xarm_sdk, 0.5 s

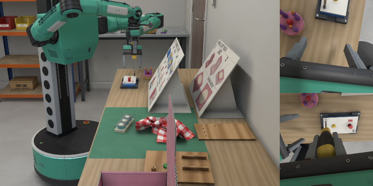R 528 55 181, 1 0 -100, 69 -72 1, 29. L 452 126 68, 29 -40 -87, -81 -59 0, 85. Base. Camera 1686 -1381 582, -58 74 -34, 79 61 -1
right.set_servo_cartesian([528.2, 54.7, 181.3, 179.7, -0.2, 44.0])
right.set_gripper_position(223)
left.set_servo_cartesian([452.0, 125.6, 68.5, 179.8, -29.9, -53.6])
left.set_gripper_position(653)
base.move(0.0, 0.0, 0.0)

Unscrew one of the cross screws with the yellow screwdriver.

right.set_servo_cartesian([528.0, 57.1, 178.4, 180.2, 0.4, 104.2])
right.set_gripper_position(7)
